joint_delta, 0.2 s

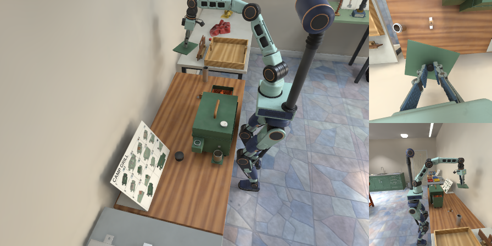R joints 41 35 36 63 -16 75 -21, 623 -195 448, 21 3 -98, -19 98 -1, 21. Torso joints 398. Base. Camera 216 1275 1304, 20 -65 -74, -97 -25 -5

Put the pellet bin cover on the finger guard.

R553463546577529489366480 B500500500
